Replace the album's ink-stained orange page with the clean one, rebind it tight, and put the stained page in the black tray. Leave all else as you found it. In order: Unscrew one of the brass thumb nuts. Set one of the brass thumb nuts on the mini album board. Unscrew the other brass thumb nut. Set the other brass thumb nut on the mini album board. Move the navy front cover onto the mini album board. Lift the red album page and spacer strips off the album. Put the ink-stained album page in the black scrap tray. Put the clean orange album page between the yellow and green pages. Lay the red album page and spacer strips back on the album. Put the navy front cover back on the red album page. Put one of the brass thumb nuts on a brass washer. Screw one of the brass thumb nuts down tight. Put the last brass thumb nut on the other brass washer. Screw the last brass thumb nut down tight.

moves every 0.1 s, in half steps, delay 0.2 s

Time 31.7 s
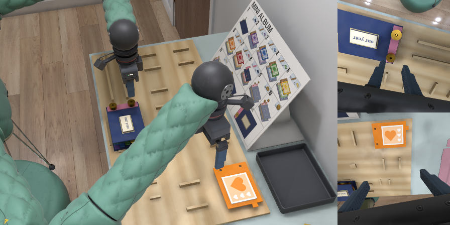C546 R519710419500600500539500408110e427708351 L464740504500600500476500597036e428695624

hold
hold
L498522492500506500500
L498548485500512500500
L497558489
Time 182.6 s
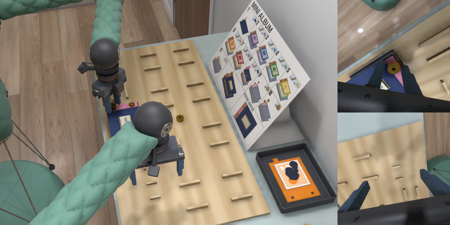C546 R487737417500600500403500477110e397715336 L449753498500600500544500590036e430709622

L497496501500388500500
L497496501500388500500
L499498502500388500500
L497498501500388500500
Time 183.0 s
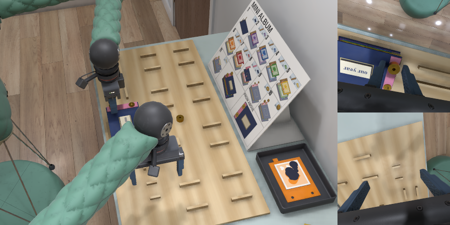C546 R487737417500600500403500477110e397715336 L449753498500600500464500593036e430706622

L497496501500388500500
L497496501500386500500
L497496501500390500500
L497498501501388498500
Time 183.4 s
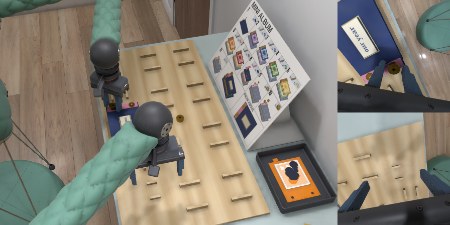C546 R487737417500600500403500477110e397715336 L450753498500600500407500536036e430703622

L497498501501388498500
L497498501500388500500
L497496501498388499500
L497496501500386500500
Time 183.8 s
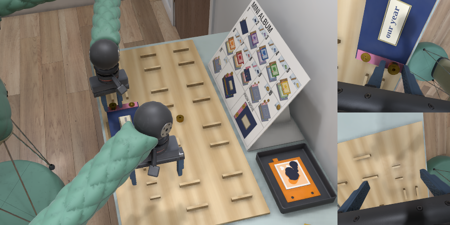C546 R487737417500600500403500477110e397715336 L449753498500600501410500456036e429699622

L497496501500390500500e499476495
L499496502500388500500
L499496502501386498500
L497498501500388500500
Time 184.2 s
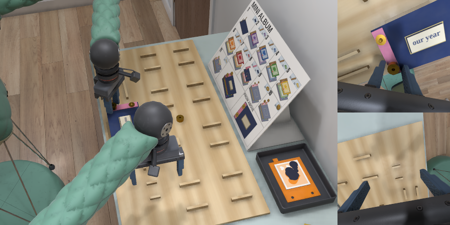C546 R487737417500600500403500477110e397715336 L449753498499600500462500408036e429694622

L497498501500388500500
L497498501500386500500
L497496501500388500500
L496496502500388500500
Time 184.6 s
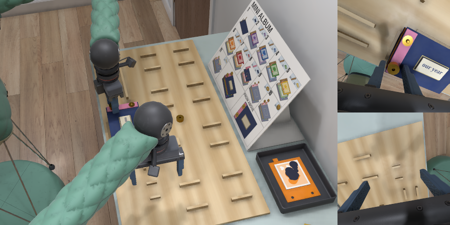C546 R487737417500600500403500477110e397715336 L450753498500600500553500415036e428688622

L497496501500388500500
L497496501500420500500
L497496501500466500500
hold
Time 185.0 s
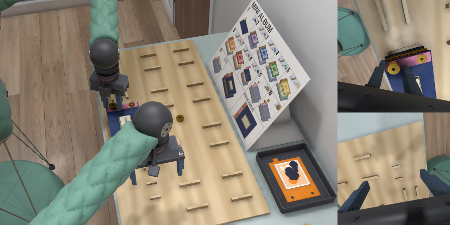C546 R487737417500600500403500477110e397715336 L449753498500600500598500479036e426681621

L499498502
hold
hold
L497496501500500500464
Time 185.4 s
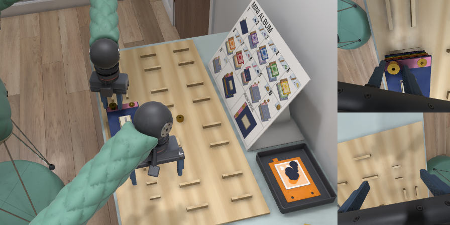C546 R487737417500600500403500477110e397715336 L450753498500600500599500486036e426680621

hold
hold
L497498501
hold
hold
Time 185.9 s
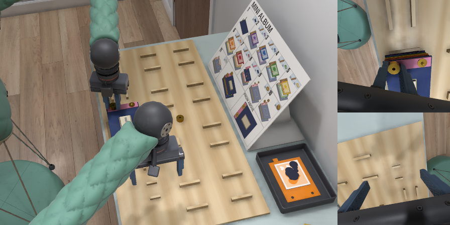C546 R487737417500600500403500477110e397715336 L450753498500600500599500486024e426680621

L497498501500514500500
L497498501500556500500
L497498501500594500500
L497498501500610500500
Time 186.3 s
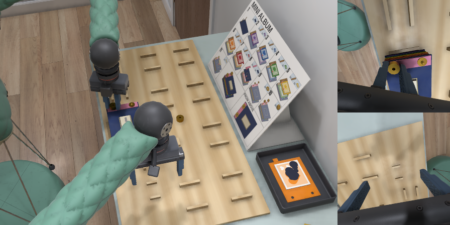C546 R487737417500600500403500477110e397715336 L450753498500600500597500478024e426681621

L497498501500612500500
L497498501500612500500
L497498501500612500500
L497498501500610500500
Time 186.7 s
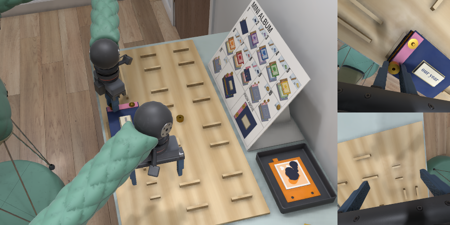C546 R487737417500600500403500477110e397715336 L450753498500600500551500414024e427687622

L497498501500612500500
L497498501499612502500
L497498501499614502500
L498498499500612500500
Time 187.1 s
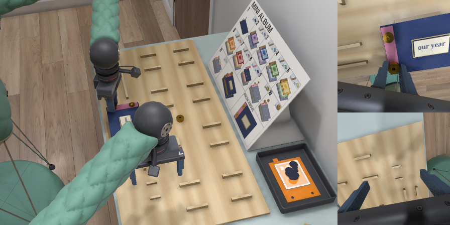C546 R487737417500600500403500477110e397715336 L450753498500600500471500404024e428693622

L498498499498614499500
L498498499498612499500
L497498501500612500500
L497498501499614502500
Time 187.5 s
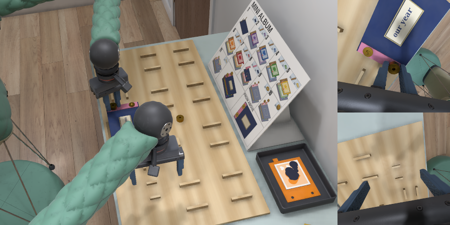C546 R487737417500600500403500477110e397715336 L450753498500600500410500457024e429698622

L497498501499614502500
L497498501500612500500
L497498501500614500500
L496498500499612502500
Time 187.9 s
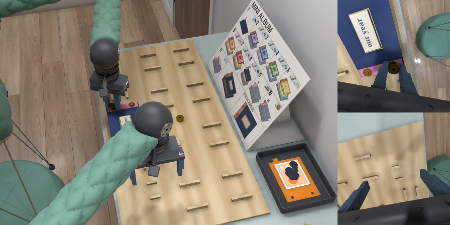C546 R487737417500600500403500477110e397715336 L450753498500600500407500538024e430702622

L496498500499612502500
L497498501500614500500
L497498501500614500500
L497498501500612500500
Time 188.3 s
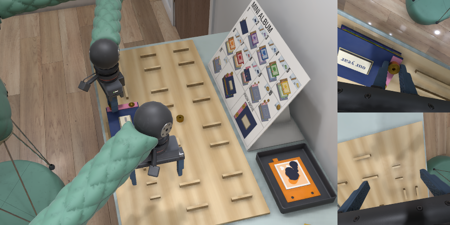C546 R487737417500600500403500477110e397715336 L449753498500600500465500594023e430706622

L497498501500614500500
L497498501500614500500
L497498501500612500500
L497498501500612500500
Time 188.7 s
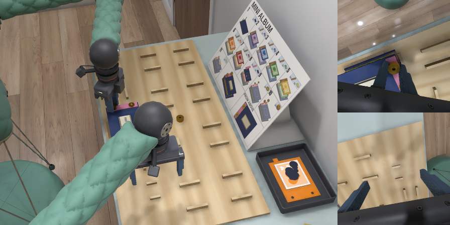C546 R487737417500600500403500477110e397715336 L449753498500600500546500589023e430709622

L497498501500598500500
L497498501500558500500
hold
L497498501500502500500
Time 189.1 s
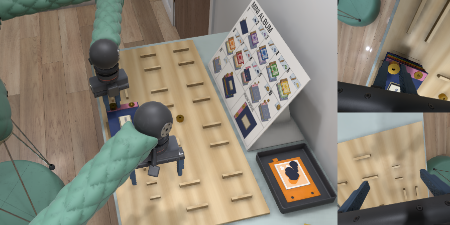C546 R487737417500600500403500477110e397715336 L449753498500600500592500539023e431711622

hold
L499498502500500500514
L499498502500500500513
hold
L497498501
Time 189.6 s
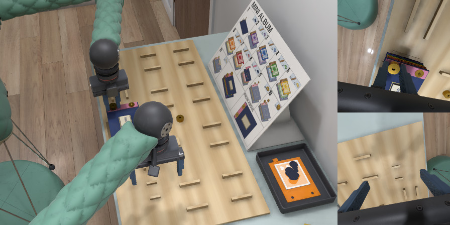C546 R487737417500600500403500477110e397715336 L449753498500600500595500532023e431712622

L497498501500486500500
L497496501500446500500
L497496501500410500500
L497496501500394500500
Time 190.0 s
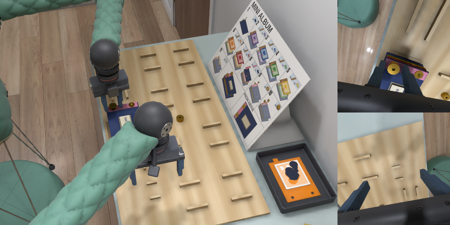C546 R487737417500600500403500477110e397715336 L450753498500600500592500540036e431712622

L497498501500392500500e501486494
L497498501500392500500
L497496501500392500500
L497496501500392500500
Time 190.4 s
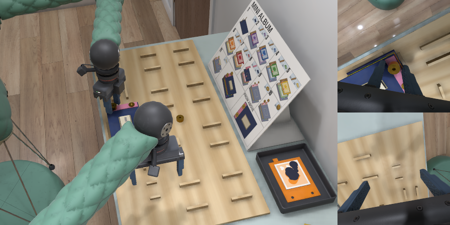C546 R487737417500600500403500477110e397715336 L450753498500600500537500593036e430709622

L497496501500392500500
L497496501500392500500
L497496501501390498500
L497498501501390498500
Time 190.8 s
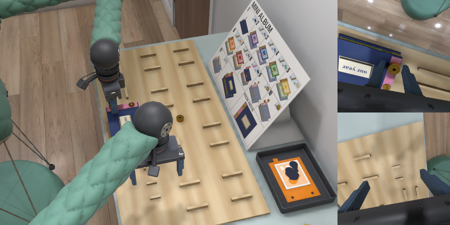C546 R487737417500600500403500477110e397715336 L449753498500600500460500592036e430706622

L497498501500390500500
L499496502498388499500
L499496502498392499500
L496496502500392500500
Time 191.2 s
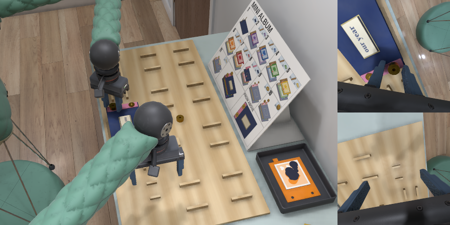C546 R487737417500600500403500477110e397715336 L449753498500600501410499543036e430703622

L497498501500390500500
L497498501500392500500
L497496501500392500500
L497494501500392500500
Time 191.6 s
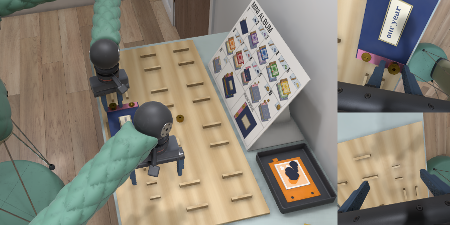C546 R487737417500600500403500477110e397715336 L450753498500600500411500455036e429699623

L497496501500392500500
L497498501500392500500
L497498501501390498500
L497496501501392498500e499474490
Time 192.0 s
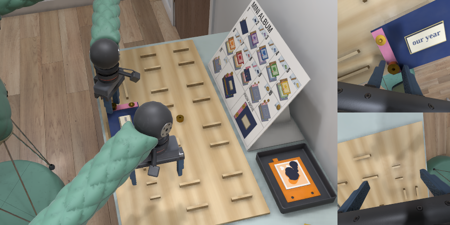C546 R487737417500600500403500477110e397715336 L449753498500600500471500404036e429695623

L497496501500392500500
L499496502500392500500
L499498502500390500500
L497496501500392500500
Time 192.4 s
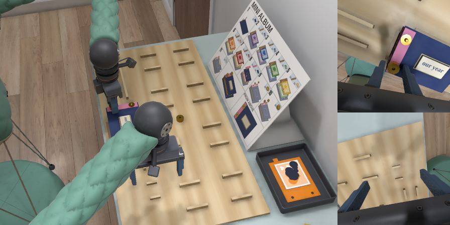C546 R487737417500600500403500477110e397715336 L449753498500600500549500413036e428689622

L497496501500404500500
L497496501500444500500
hold
L497498501500498500500
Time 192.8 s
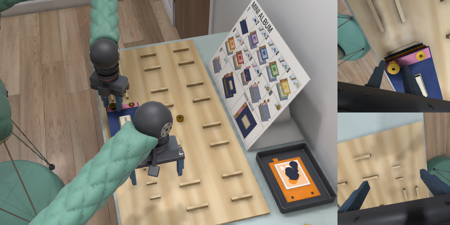C546 R487737417500600500403500477110e397715336 L450753498500600500594500467036e427683621

L497498501
L497496501500500500463
hold
hold
hold
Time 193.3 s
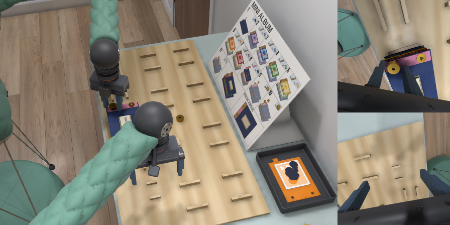C546 R487737417500600500403500477110e397715336 L449753498500600500595500470036e427683621

L497498501498514499500
L497498501498554499500
L497498501500588500500
L497498501500604500500
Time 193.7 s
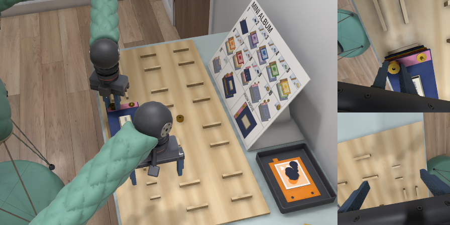C546 R487737417500600500403500477110e397715336 L449753498500600500595500469024e427683621

L497498501500608500500
L497498501500608500500
L497498501500606500500
L497498501500606500500
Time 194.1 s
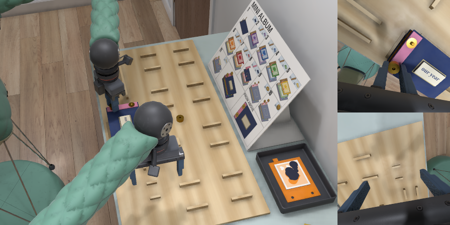C546 R487737417500600500403500477110e397715336 L449753498500600500549500413024e428689622

L497498501500608500500
L498498499500608500500
L498498499500608500500
L498498499500610500500
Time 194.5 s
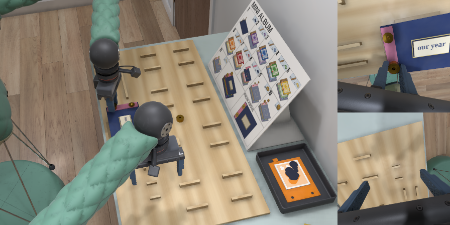C546 R487737417500600500403500477110e397715336 L449753498500600500473500404024e429694622

L498498499500610500500
L498498499500610500500
L497498498497608501500
L497498498497608501500
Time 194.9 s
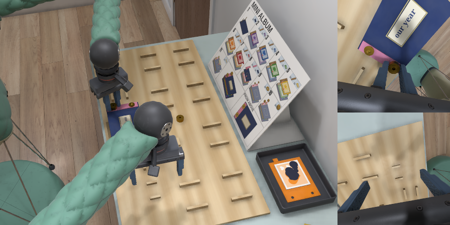C546 R487737417500600500403500477110e397715336 L450753498500600501412500452024e429699622

L496498502500608500500
L496498502500606500500
L497498501500608500500e504516493
L497498501500608500500
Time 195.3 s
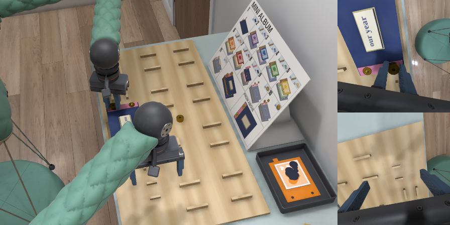C546 R487737417500600500403500478110e397715336 L450753498500600500404500528022e430703622

L497498501500608500500
L498498499500612500500
L498498499500612500500
L498498499500608500500
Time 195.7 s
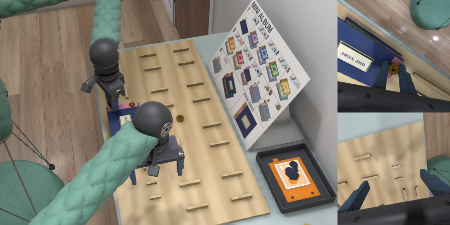C546 R487737417500600500403500477110e397714336 L449753498500600500452500588022e430706622

L498498499500598500500
L499498497500558500500
L498498496498520499500
hold
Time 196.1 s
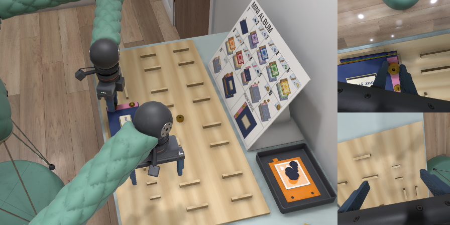C546 R487737418500600500403500477110e397714336 L449753499500600501526500597024e430708622

hold
L497498498500530500500
L497498498500556500500
L497498498500544500500
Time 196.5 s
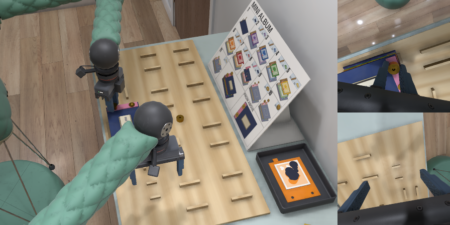C546 R487737417500600500403500477110e397715336 L449753498500600500534500594024e430709622

hold
L497498501500502500500
hold
hold
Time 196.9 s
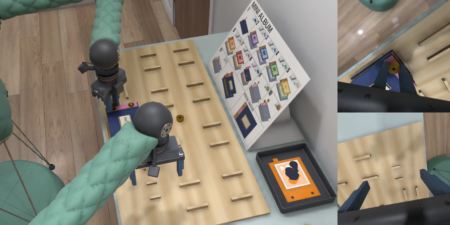C546 R487737417500600500403500478110e397715335 L449753498500600500558500581022e430709622

hold
hold
hold
L498500503
hold
hold
L499500502500500500514
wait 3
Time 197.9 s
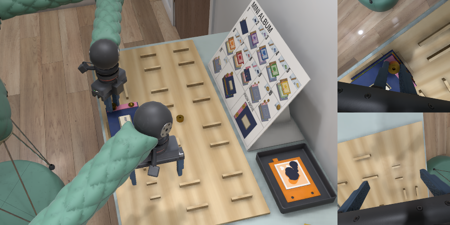C546 R487737417500600500403500477110e397714336 L449753498500600500558500581023e430709622

hold
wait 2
L496484502
L499472502500494500500
L512466500500466500500
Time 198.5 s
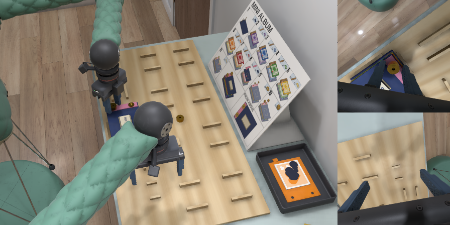C546 R487737417500600500403500477110e397714336 L450753498500600500558500581036e430710622

L527468497500434500500
L550476497498414499500
L570488495498406499500
L579496496500400500500
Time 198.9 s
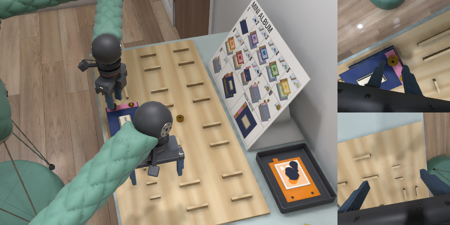C546 R487737417500600500403500477110e397714336 L452748498500600500537500593036e431706621

L579498496500402500500
L579498496501402498500
L577496495501404498500
L579496496501402498500
